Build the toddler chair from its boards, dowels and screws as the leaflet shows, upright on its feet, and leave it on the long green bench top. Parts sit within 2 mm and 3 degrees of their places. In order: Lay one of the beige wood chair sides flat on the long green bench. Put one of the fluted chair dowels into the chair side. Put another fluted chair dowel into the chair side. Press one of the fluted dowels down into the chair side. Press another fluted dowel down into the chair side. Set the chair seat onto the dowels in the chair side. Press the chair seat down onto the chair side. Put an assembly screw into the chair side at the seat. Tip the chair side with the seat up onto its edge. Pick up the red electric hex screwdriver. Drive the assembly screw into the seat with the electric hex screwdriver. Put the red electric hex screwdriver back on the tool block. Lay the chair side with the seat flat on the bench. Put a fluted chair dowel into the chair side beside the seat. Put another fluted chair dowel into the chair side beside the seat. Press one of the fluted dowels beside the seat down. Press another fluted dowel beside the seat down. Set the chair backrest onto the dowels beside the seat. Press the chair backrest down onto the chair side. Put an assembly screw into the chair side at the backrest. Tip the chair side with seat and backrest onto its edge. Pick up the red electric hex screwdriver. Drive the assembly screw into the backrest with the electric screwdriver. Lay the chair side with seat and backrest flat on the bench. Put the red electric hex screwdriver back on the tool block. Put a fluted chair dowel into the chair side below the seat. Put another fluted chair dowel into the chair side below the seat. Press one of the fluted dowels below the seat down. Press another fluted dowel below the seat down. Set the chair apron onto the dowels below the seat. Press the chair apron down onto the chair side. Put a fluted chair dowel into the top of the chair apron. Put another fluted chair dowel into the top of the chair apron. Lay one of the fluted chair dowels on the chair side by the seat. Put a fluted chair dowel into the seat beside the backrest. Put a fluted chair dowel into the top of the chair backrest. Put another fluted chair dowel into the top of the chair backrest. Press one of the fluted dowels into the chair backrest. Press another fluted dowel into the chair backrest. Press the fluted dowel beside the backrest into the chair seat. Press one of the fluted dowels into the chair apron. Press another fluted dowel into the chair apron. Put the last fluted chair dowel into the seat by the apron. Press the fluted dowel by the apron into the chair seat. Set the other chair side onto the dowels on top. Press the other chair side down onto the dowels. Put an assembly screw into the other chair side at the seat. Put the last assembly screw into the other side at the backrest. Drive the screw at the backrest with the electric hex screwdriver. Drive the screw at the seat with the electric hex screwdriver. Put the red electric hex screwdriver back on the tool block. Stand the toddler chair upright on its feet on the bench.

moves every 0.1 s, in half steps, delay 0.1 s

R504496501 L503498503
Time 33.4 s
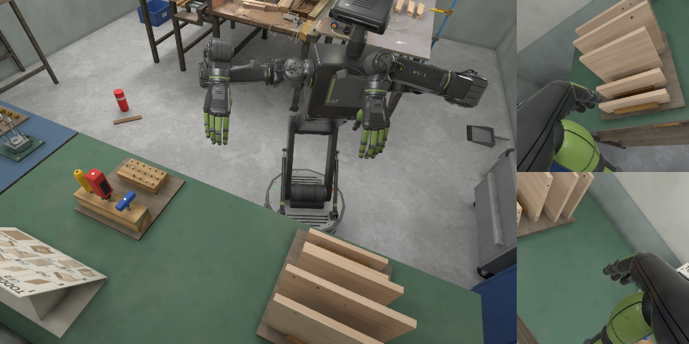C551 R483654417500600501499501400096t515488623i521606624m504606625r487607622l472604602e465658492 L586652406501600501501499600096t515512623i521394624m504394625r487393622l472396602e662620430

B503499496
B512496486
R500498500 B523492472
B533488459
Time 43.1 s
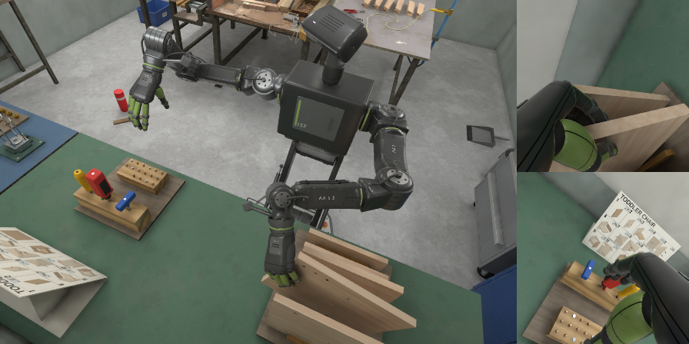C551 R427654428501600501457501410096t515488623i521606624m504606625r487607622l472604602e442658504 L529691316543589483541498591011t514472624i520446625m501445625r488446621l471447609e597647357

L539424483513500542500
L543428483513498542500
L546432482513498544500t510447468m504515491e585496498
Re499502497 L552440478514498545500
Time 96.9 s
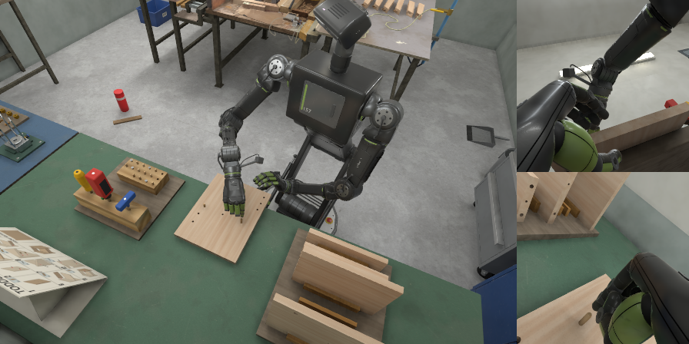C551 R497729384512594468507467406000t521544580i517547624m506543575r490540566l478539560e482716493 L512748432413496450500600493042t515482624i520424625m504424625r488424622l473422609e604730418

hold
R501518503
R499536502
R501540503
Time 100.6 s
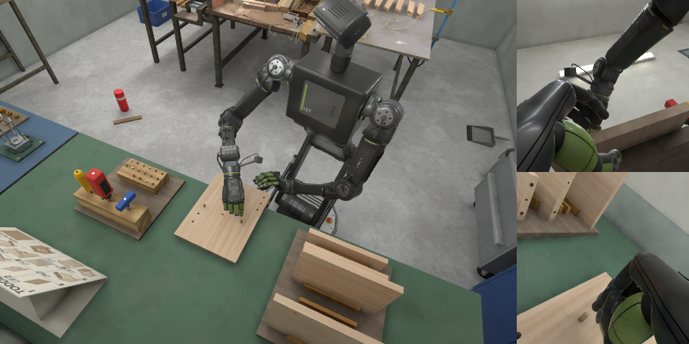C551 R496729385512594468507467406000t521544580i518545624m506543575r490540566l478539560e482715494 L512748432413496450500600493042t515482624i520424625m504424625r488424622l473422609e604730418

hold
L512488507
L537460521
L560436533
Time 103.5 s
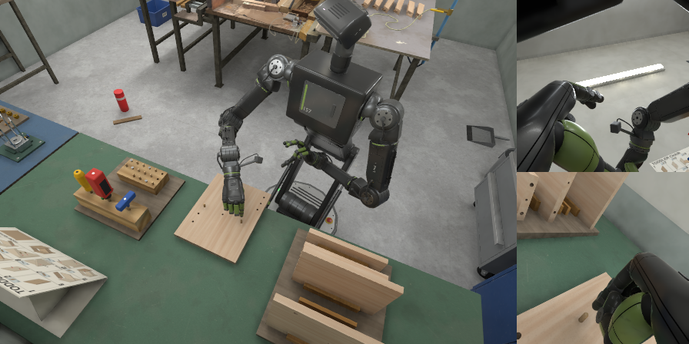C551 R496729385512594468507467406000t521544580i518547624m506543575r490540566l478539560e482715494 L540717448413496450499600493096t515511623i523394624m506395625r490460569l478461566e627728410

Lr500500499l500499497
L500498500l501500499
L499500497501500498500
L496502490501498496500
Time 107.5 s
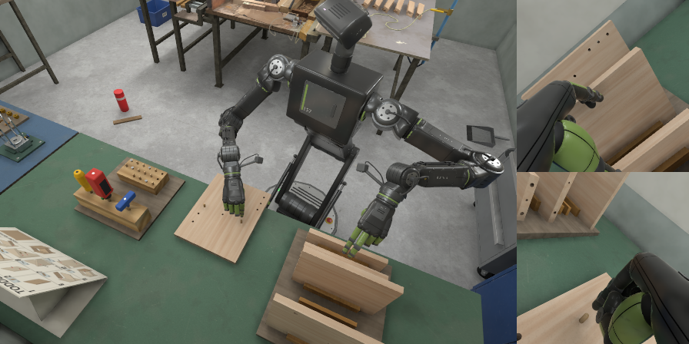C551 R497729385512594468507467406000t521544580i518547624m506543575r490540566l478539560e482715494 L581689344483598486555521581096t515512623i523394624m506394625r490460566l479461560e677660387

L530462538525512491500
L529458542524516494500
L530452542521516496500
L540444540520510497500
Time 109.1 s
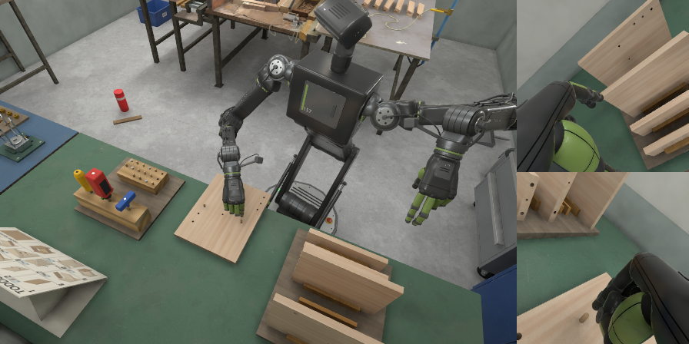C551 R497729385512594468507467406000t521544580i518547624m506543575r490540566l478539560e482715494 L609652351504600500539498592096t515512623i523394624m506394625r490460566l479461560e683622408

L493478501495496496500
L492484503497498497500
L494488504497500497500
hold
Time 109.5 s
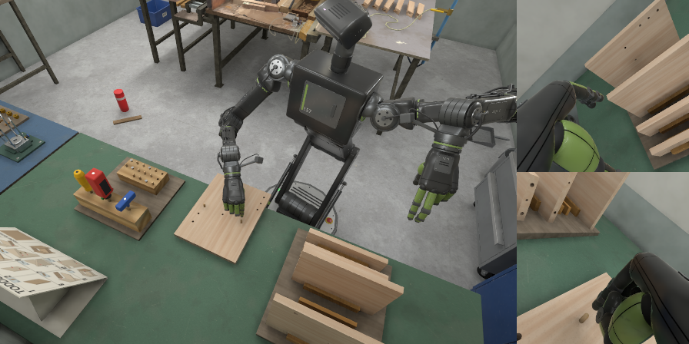C551 R497729385512594468507467406000t521544580i518547624m506543575r490540566l478539560e482715494 L608648351508600498537499593096t515512623i523394624m506394625r490460566l479461560e681616409

hold
hold
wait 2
L498496506
hold
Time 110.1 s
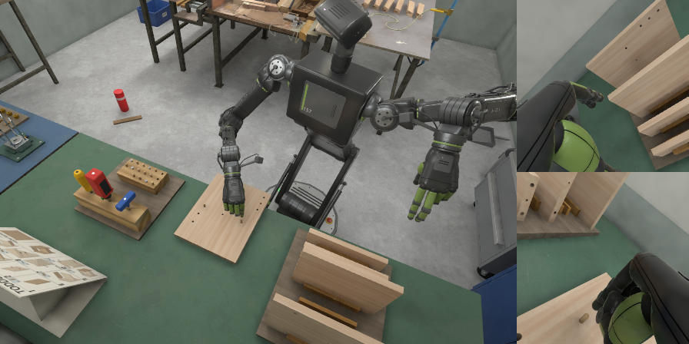C551 R497729385512594468507467406000t521544580i518547624m506543575r490540566l478539560e482715494 L608648351508600497538500593096t515512623i523394624m506394625r490460566l479461560e680616409

L499496504
hold
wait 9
L511522478505500515500t500489501i500505501m500506500
L520546454511500530500t500483501i500512501m500512500
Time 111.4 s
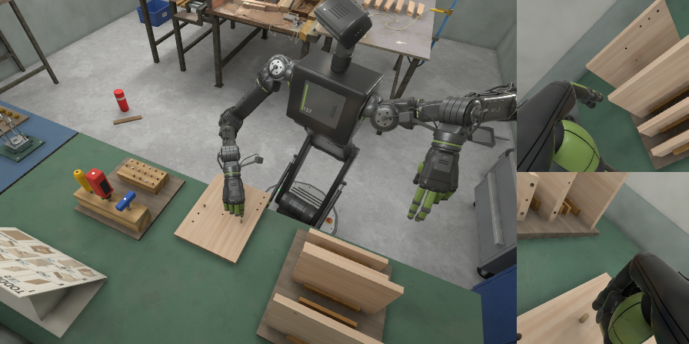C551 R497729385512594468507467406000t521544580i518547624m506543575r490540566l478539560e482715494 L608648351508600497538500593096t515512623i523394624m506394625r490460566l479461560e680615409

L526558441516500536500t500484501i500514501m500512500
L524558441514500534500t500486500i501512500m500512500
L520558445514502534500t500486500i501511500m500512500
L519558447514502534500t500488500i500511500m501512500
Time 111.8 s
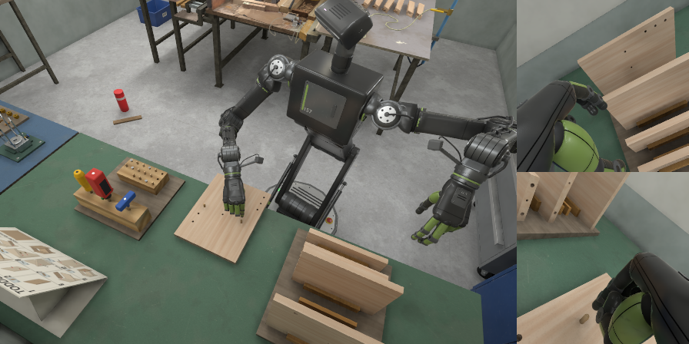C551 R497729385512594468507467406000t521544580i518547624m506543575r490540566l478539560e482715494 L612661338481598509538499592065t515491624i524411626m506410625r490460566l479461560e686637402

L521558448513500533500t500496500i500512500m501512500
L524558445513500533500t500498500i500505500m500505500
L525560443514500534500t500498500i500504500m500505500
L525562443514500534500t501488498i499506499m500505499r500500499l500499499
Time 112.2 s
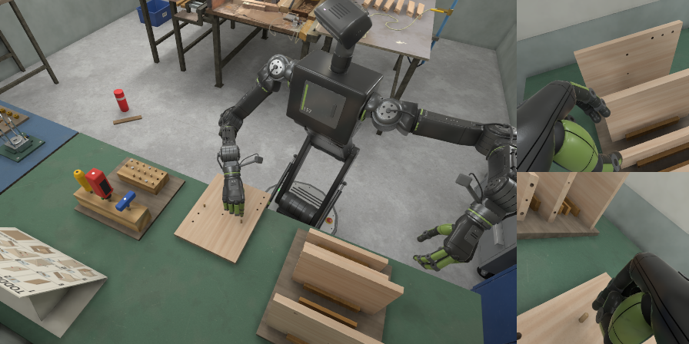C551 R497729385512594468507467406000t521544580i518547624m506543575r490540566l478539560e482715494 L615673326456588520540499592046t515483624i524423626m506422625r490460566l479461560e687643402

L522560444513500533500t500499500i500502500m500502500r500499500
L522560446513500533500t501485497i499509498m500508498r500499499l500500498
L519560447514500534500t499505501i500498500m500499500r500500501l500501500
L518560449514500534500m500498501l500500501
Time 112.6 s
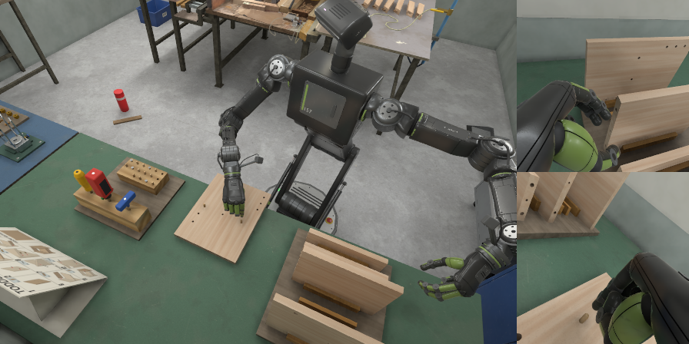C551 R497729385512594468507467406000t521544580i518547624m506543575r490540566l478539560e482715494 L619686314436571529540499592028t516473623i523430624m506429624r490459565l479461559e684651395

L516560450514500534500l500500501
L508562454513500533500
L488568465513500531500e420584446
L467572480512500529500e418588458
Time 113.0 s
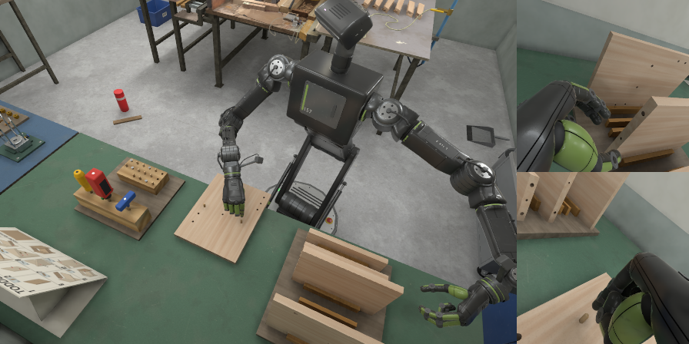C551 R497729385512594468507467406000t521544580i518547624m506543575r490540566l478539560e482715494 L621699303420549536541500591041t515481624i523425625m507425625r490460567l479461560e672665383

L441566507508500518500e460570493
L423548530504500506500e508548523
L444520531e521524523
hold
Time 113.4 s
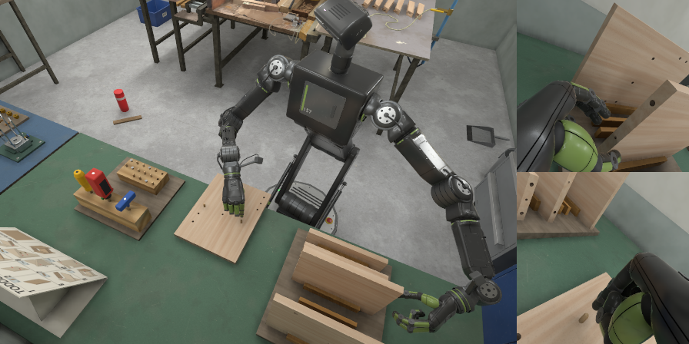C551 R497729385512594468507467406000t521544580i518547624m506543575r490540566l478539560e482715494 L608711305416537539542500591042t515481624i523425625m507425625r490460567l478461560e664680381

L499496504
hold
L497496501
L480496507
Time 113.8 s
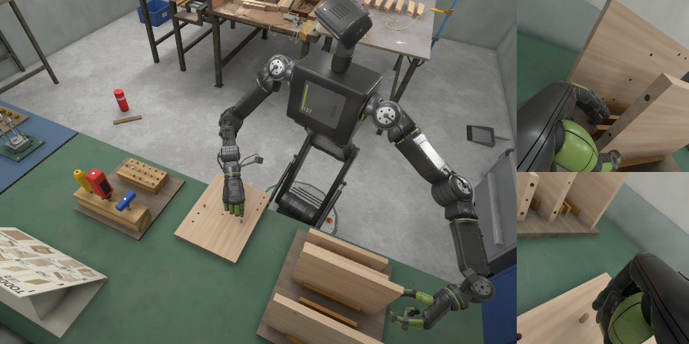C551 R497729385512594468507467406000t521544580i518547624m506543575r490540566l478539560e482715494 L607711305416538538541500591042t515481624i523425625m507425625r490460567l478461560e665681382

L460498514500502500500e497514503
L455502516e495522507
L461508517e495524507
L478506513
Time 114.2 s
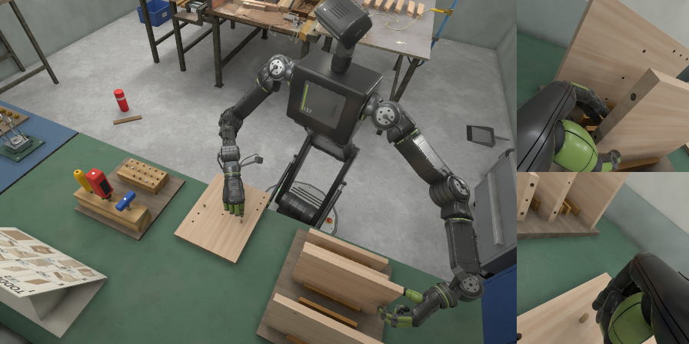C551 R497729385512594468507467406000t521544580i518547624m506543575r490540566l478539560e482715494 L599712307416537539542499591042t515481624i523425625m507425625r490460567l478461560e665683383

L493500508
hold
Lt500496500i500503500m500504500
Lt500494500i500504500m500505500
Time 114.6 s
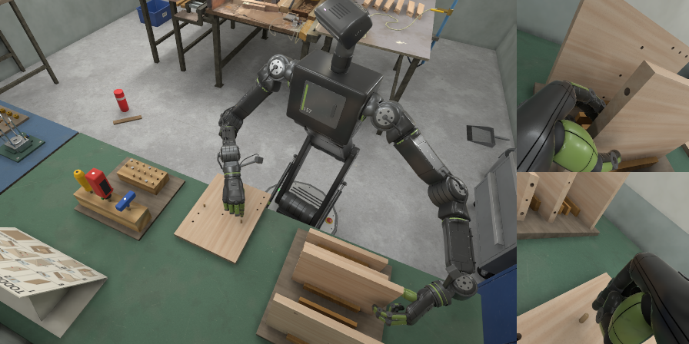C551 R497729385512594468507467406000t521544580i518547624m506543575r490540566l478539560e482715494 L598713308416537539542499591041t515481624i523425625m507425625r490460567l478461560e665685384

Li500504500m500506500
Lt500495500i500504500m500506500
Lt500496500i500504500m500506500
Lt500496500i500504500m500506500
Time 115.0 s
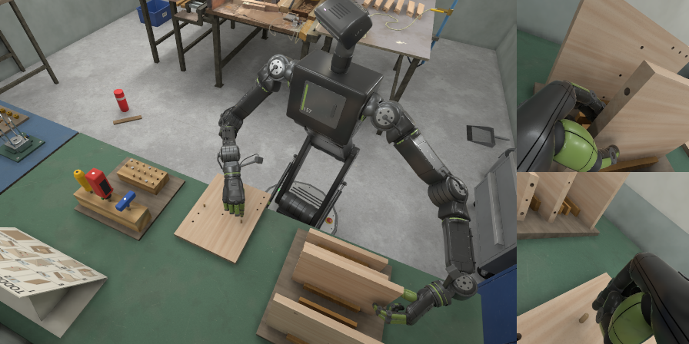C551 R497729385512594468507467406000t521544580i518547624m506543575r490540566l478539560e482715494 L597713308416537539542499591028t515475624i523430625m506433626r490460567l478461560e665685384

Lt500496500i500504500m500506500
Lt500496500i500504500m500506500
Lt500496500i500504500m500501499
Lt500498500i500504500
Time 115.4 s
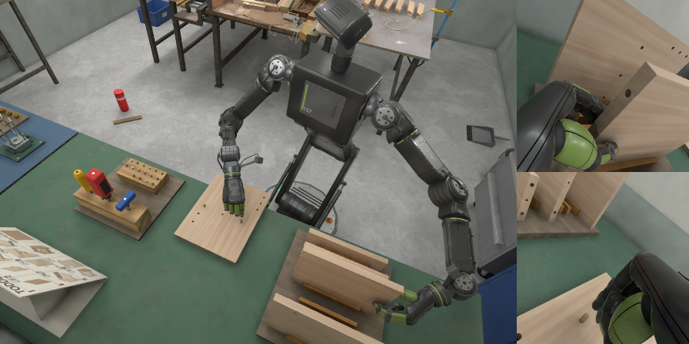C551 R497729385512594468507467406000t521544580i518547624m506543575r490540566l478539560e482715494 L598713308416537539542499591018t515471625i523435625m507439626r490460567l478461560e665685384

Lt500501499i500504500
Lt500501500i500504500m500501500
Lt501494498i500502499m500502499r500500499
Lt503473491i498511496m499512495r500500497l500500498
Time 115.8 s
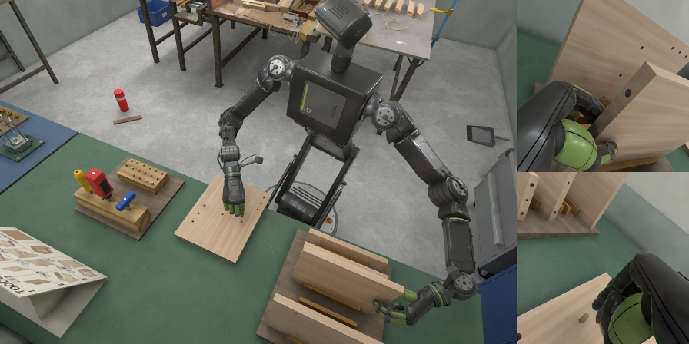C551 R497729385512594468507467406000t521544580i518547624m506543575r490540566l478539560e482715494 L597713308416537539542499591017t515471624i524439625m507438625r490460567l478461560e665685384

Lt506456477i497520491m498520489l501500497
Lt507452470i496525487m498524485r500500497
Lm501524486r500500497l501499497
Li495525487m503524486r500500497
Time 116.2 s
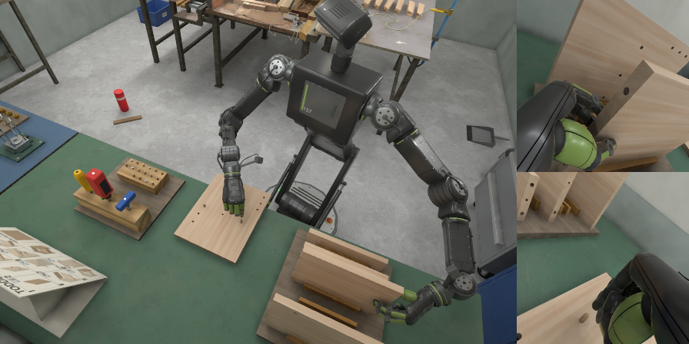C551 R497729385512594468507467406000t521544580i518547624m506543575r490540566l478539560e482715494 L597713308416538539542499591011t515466624i524440625m504440624r490460563l479461557e665685384

L499496502r500500497l500500498
Lr500500497l500500498
hold
Lr500499497l500499498
L499492504
L484468509494500489500
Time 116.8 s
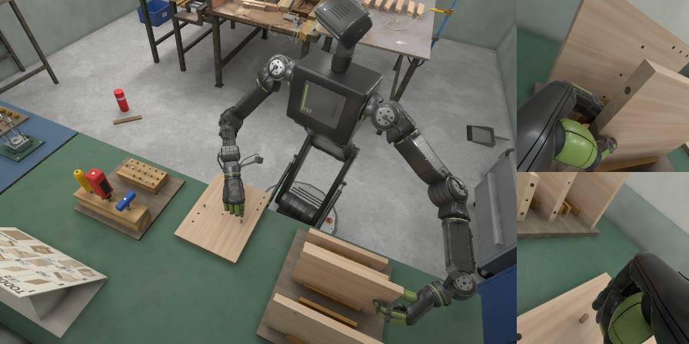C551 R497729385512594468507467406000t521544580i518547624m506543575r490540566l478539560e482715494 L598713308416538539542499591011t516466624i525440625m506439624r490460558l479460553e665685384

L465434518486502475500r499499499l500499499
L454412524482502469500
L450410527483500467500
L444418527483500467500r500498499
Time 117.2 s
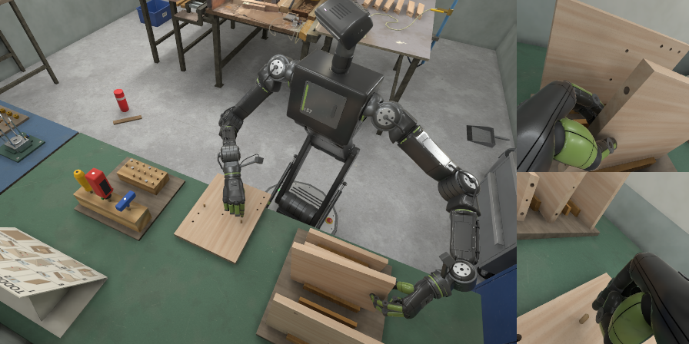C551 R497729385512594468507467406000t521544580i518547624m506543575r490540566l478539560e482715495 L592703311423553537543499590011t516466624i525440625m506440624r490459557l478459551e671675384

L441426528483500467500
L438432531483500467500
L433434533485500468500
L428440536486500466500
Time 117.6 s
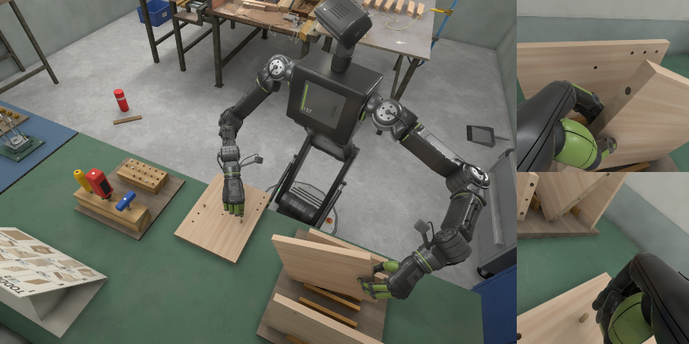C551 R497729385512594468507467406000t521544580i518547624m506543575r490540566l478539560e482715494 L580689317440575528543500590011t516466624i525440625m506440624r490457556l478458551e669668381

L426446535484500465500
L422452538483500467500
L422456540483500467500
L421464541484500465500
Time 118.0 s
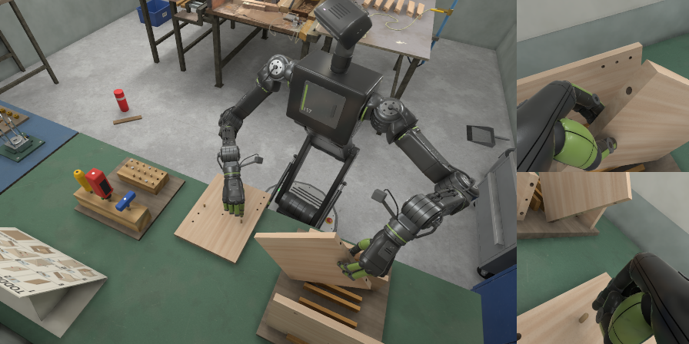C551 R497729385512594468507467406000t521544580i518547624m506543575r490540566l478539560e482715494 L567680322459589520543500591011t516466624i525440625m506440624r490457556l478458551e655667372

L419470541484500465500
L422476540485500468500
L432478535485500468500e400462481
L455474525483500467500
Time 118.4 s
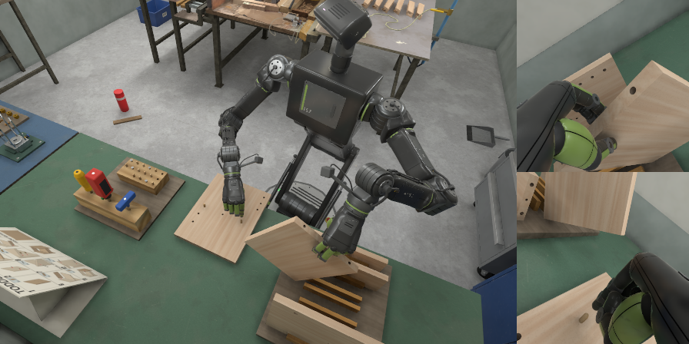C551 R497729385512594468507467406000t521544580i518547624m506543575r490540566l478539560e482715494 L549674331486599507542500591011t516466624i525440625m506440624r490457556l478458551e632663364

L481466514483502467500
L502466505486502466500
L513468499486500466500
L517468496483500467500
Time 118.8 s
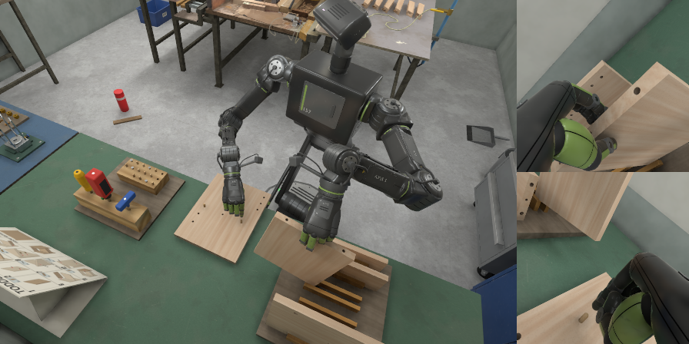C551 R497729385512594468507467406000t521544580i518547624m506543575r490540566l478539560e482716494 L544670333512599495542500591011t516466624i525440625m506440624r490457556l478458551e618654363

L517468494483500467500t505454471m498524487e479458504
L512476496490500477500e490464504
hold
hold
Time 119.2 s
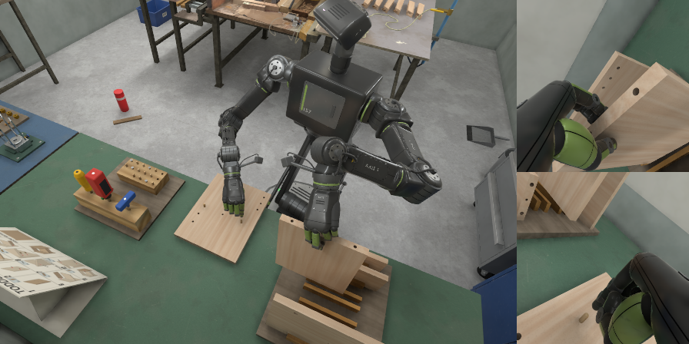C551 R497729385512594468507467406000t521544580i518547624m506543575r490540566l478539560e482716494 L548665331533593484542500591011t516466624i525440624m507439625r490457556l478458551e614647363

L500494504
hold
hold
hold
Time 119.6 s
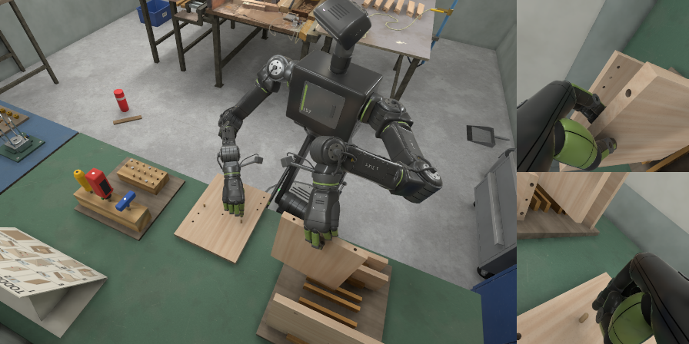C551 R497729385512594468507467406000t521544580i518547624m506543575r490540566l478539560e482716494 L548665331534593485542500591011t515466624i525440624m508439625r490457556l478458551e614647363

L503492503
hold
hold
hold
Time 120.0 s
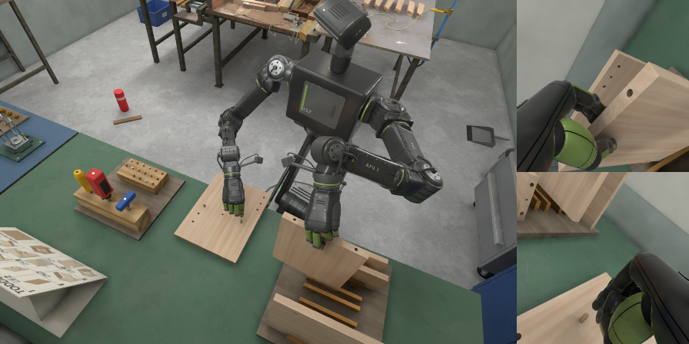C551 R497729385512594468507467406000t521544580i518547624m506543575r490540566l478539560e482716494 L549665331534593485542500591011t515466624i525440624m508439625r490457556l478458551e615647363

R527498539 L472484532498502499500e476474506
R554496575 L443474561496506499500e462446513
R564496593 L428466577496508500500e451432519
R562496592 L429466575497508501500e451430526
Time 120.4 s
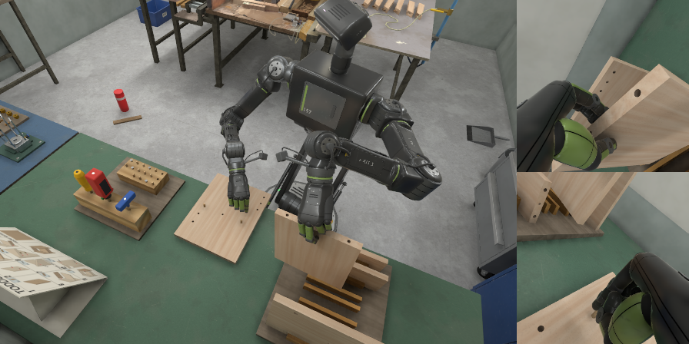C551 R502729392512594468507467406000t521544580i518547624m506543575r490540566l478539560e483718501 L543663336534593483544500590011t515466624i525440624m508439625r490457556l478458551e611641364

R564498588 L431470569499506502500e449432531
R560498580 L435472566497506501500e445440536
R540498551 L436470567498508499500e442450537
L440472562498506499500e443466535
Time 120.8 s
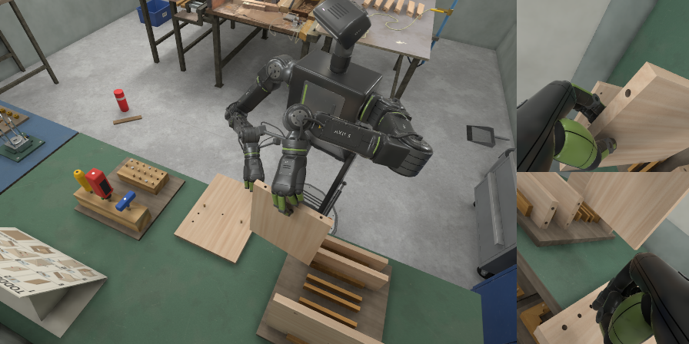C551 R516729411512594468507467406000t521544580i518547624m506543575r490540566l478539560e488721516 L528658351532592479549502587011t515466624i525441624m508439625r490457556l478458551e600627371

L463480539499504502500e463484522
L488490514e488496508
Lt507454470m497525484e500498500
L506494500
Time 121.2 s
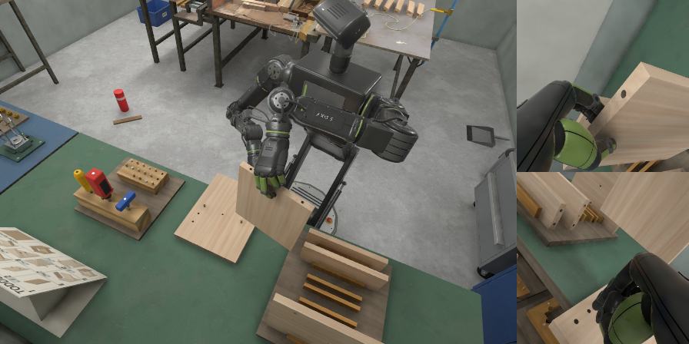C551 R517729413512594468508467406000t521544580i518547624m506543575r490540566l478539560e489721518 L519655360532592478552503586011t515466624i525441624m508439626r490457556l478458551e592623376

hold
R503498503
hold
B500497501
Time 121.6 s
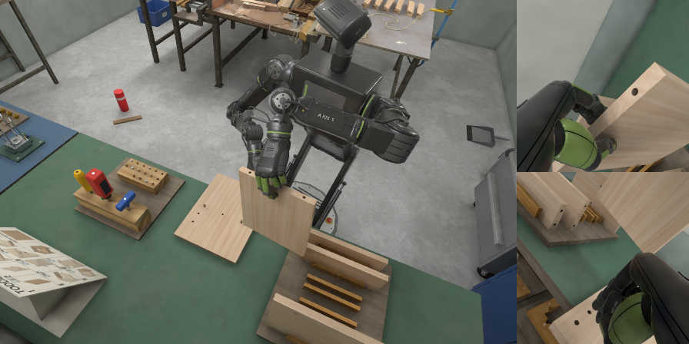C551 R517729413512594469508468406000t521544580i518547624m506543575r490540566l478539560e489721518 L520655359531592478552503586011t515466624i524440624m505440624r490457556l478458551e592623375

B500490504
B500480509
B499469514
B499460518
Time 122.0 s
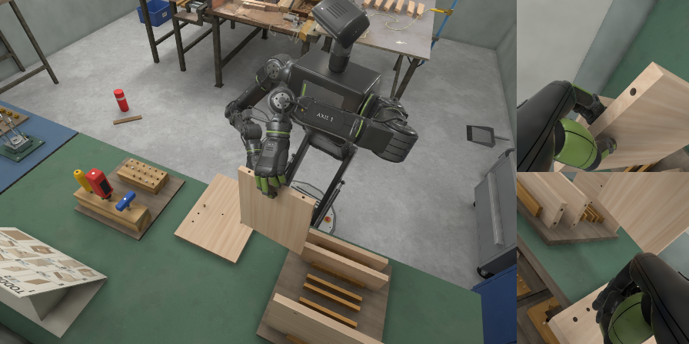C551 R516729414512594469509468406000t521544580i518547624m506543575r490540566l478539560e485721519 L519655360531593479551503586011t515466624i524440624m505440624r490457556l478458551e590623378

B499452521
B500446523
B500443525
B500442526
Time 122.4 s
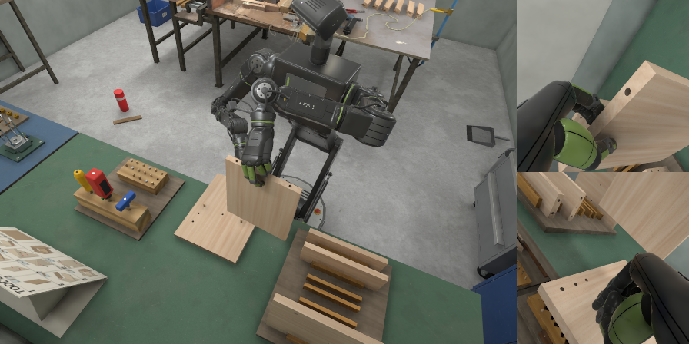C551 R503729423514594470515468407000t521544580i518547624m506543575r490540566l478539560e467721525 L510655370533592480545503589011t515466624i524440624m505440625r490457556l478458551e580623391

B500442526
B500444525
B500448523
B500455520
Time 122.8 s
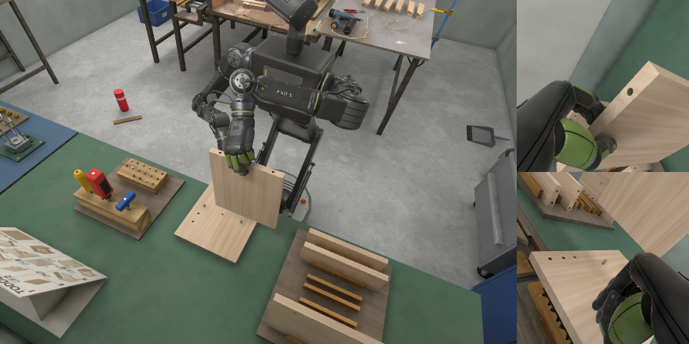C551 R488729432517594471522468408000t521544580i518547624m506543575r490540566l478539560e444721531 L498655379534592483538503592011t515466624i524440624m505440625r490457556l478458551e567623405

B499464516
B499473512
B500483508
hold
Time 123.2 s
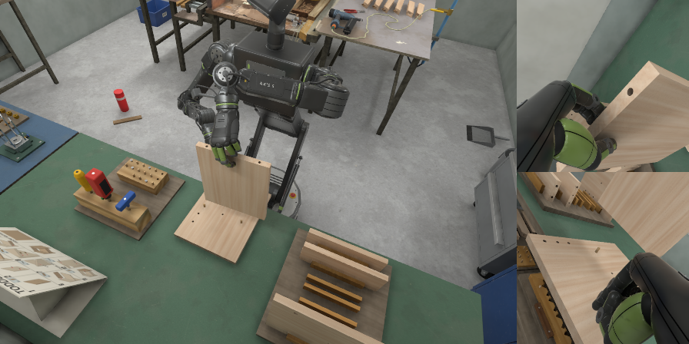C551 R477729437519594472526467409000t521544580i518547624m506543575r490540566l478539560e429721533 L490655385535592484534503594011t515466624i524440624m505440625r490457556l478458551e559623415

hold
hold
hold
hold
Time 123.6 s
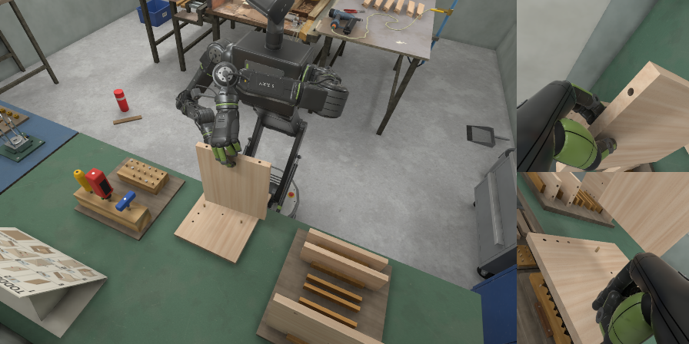C551 R477729437518594472527468409000t521544580i518547624m506543575r490540566l478539560e427721533 L490655385535592485533503594011t515466624i524440624m505440624r490457556l478458551e558623415

hold
hold
hold
hold
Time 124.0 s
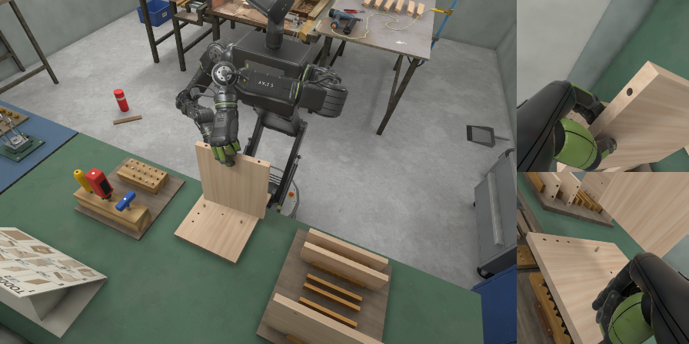C551 R476729437518594472527467409000t521544580i518547624m506543575r490540566l478539560e427721534 L490655385535592485533503594011t515466624i524440624m505440625r490457556l478458551e557623416

R497486501504508510500 L477520519498502499500t505455473i495524489m499523486
R492474499511518520500 L452544534498506499500t503460479i495521491m499520489
R489468500513522522500 L442556537498506499500t503464482i496519492m499518490
R487470499513524522500 L453554531497504501500t502467484i500516494m498515493
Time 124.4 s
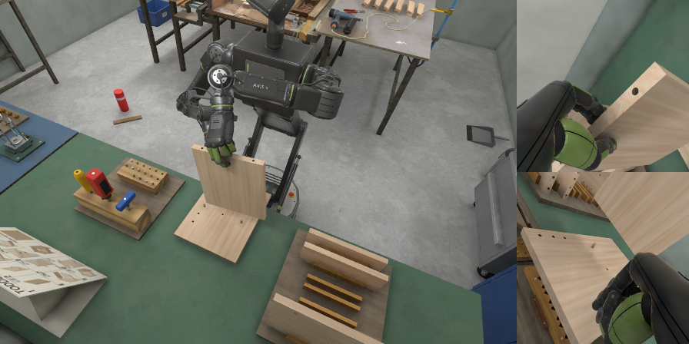C551 R475727437510596475523473407000t521544580i518547624m506543575r490540566l478539560e428722529 L485660389535592483535504594011t515466624i521440625m508440624r490457556l478458551e553625416

R489470500513522522500 L473550519497504501500t503468485i502514495m498514493
R492470499514522525500 L492542510t502470486m500515492
R494470500514522525500 L503522503t500471487m498514493
R492470499513522522500 Lt500472488i498514495
